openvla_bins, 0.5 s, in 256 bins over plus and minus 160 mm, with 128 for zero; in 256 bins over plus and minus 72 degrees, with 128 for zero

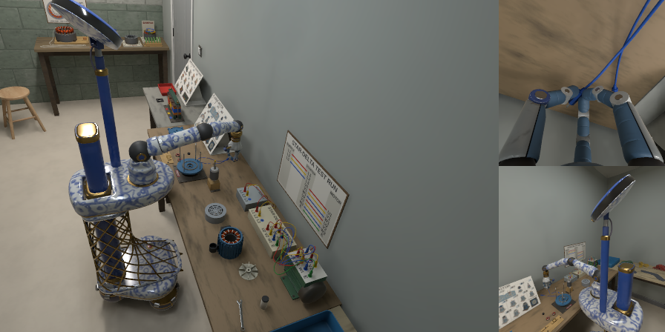R -104 -46 2154, -12 80 59, -31 -60 74, 4, tips 0 -14 144, 6 6 142, -5 7 142. Base. Camera 1302, 11 -80 -59

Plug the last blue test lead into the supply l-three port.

129 112 114 128 130 126 0 128 128 128 128 128 129 129 128 128 128 128 128
